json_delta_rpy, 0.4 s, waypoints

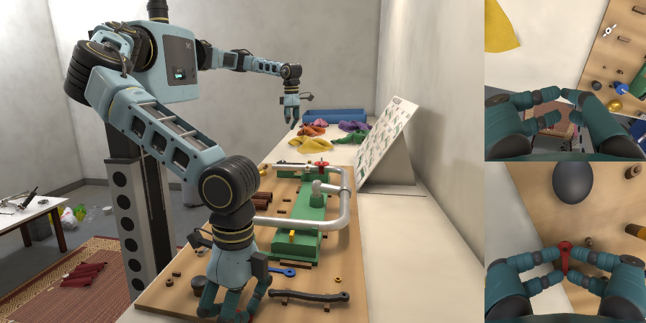R 454 -537 7, -1 0 -100, 30 95 0, 11, tips 19 -14 108, 19 14 108, -19 10 109, -19 -10 109. L 406 361 162, 0 0 -100, 25 -97 0, 0, tips 1 0 132, 19 -13 105, -19 -13 105, -19 13 105. Base. Camera 596 -900 364, -30 92 -26, 95 30 -6

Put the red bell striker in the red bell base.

{"right": {"position": {"x": 3.6, "y": 22.1, "z": 26.2}, "rotation": {"roll": 0.4, "pitch": -0.1, "yaw": 11.0}, "grip": 0.00, "thumb": {"thumb_x": 0.0, "thumb_y": 4.5, "thumb_z": -2.5}, "index": {"index_x": 0.0, "index_y": -7.5, "index_z": -4.5}, "middle": {"middle_x": 0.0, "middle_y": -7.0, "middle_z": -4.0}, "ring": {"ring_x": 0.0, "ring_y": 7.0, "ring_z": -4.0}}, "left": {"position": {"x": 0.2, "y": -0.2, "z": 0.0}, "thumb": {"thumb_x": 0.0, "thumb_y": 0.5, "thumb_z": -0.1}, "index": {"index_x": 0.0, "index_y": 0.0, "index_z": -0.1}, "middle": {"middle_x": 0.0, "middle_y": -0.1, "middle_z": -0.1}, "ring": {"ring_x": 0.0, "ring_y": 0.1, "ring_z": -0.1}}, "base": {"forward": 0.1, "left": -0.1, "turn_left": 0.0}}
